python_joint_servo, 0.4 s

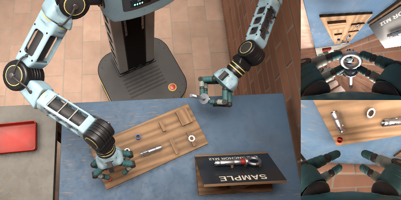R joints 27 57 -33 105 -131 78 133, 525 -332 95, 38 -3 -93, 19 98 5, 40, tips 19 -28 112, 19 28 113, -19 27 112, -19 -28 112. L joints 30 53 -54 113 96 -33 -153, 451 38 133, 26 -86 -44, 96 17 24, 32, tips 19 24 109, 19 -24 110, -19 -22 110, -19 21 109. Torso joints 701. Base. Camera 708 -297 1228, -30 15 -94, 44 90 0
right.servo_j([0.478, 0.998, -0.568, 1.838, -2.282, 1.363, 2.318])
right.gripper.move(0.040)
right.move_thumb(0.019, -0.028, 0.112)
right.move_index(0.019, 0.028, 0.113)
right.move_middle(-0.019, 0.027, 0.112)
right.move_ring(-0.019, -0.028, 0.112)
left.servo_j([0.522, 0.927, -0.937, 1.967, 1.680, -0.574, -2.673])
left.gripper.move(0.032)
left.move_thumb(0.019, 0.024, 0.109)
left.move_index(0.019, -0.024, 0.110)
left.move_middle(-0.019, -0.022, 0.110)
left.move_ring(-0.019, 0.021, 0.109)
torso.move(0.701)
base.move(0.000, 0.000, 0.000)

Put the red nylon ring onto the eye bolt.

right.servo_j([0.430, 0.985, -0.596, 1.735, -2.419, 1.254, 2.360])
right.gripper.move(0.041)
right.move_thumb(0.019, -0.028, 0.113)
right.move_index(0.019, 0.029, 0.113)
right.move_middle(-0.019, 0.028, 0.112)
right.move_ring(-0.019, -0.027, 0.112)
left.servo_j([0.522, 0.928, -0.937, 1.968, 1.680, -0.574, -2.673])
left.gripper.move(0.017)
left.move_thumb(0.019, 0.013, 0.103)
left.move_index(0.019, -0.006, 0.098)
left.move_middle(-0.019, -0.008, 0.104)
left.move_ring(-0.019, 0.006, 0.098)
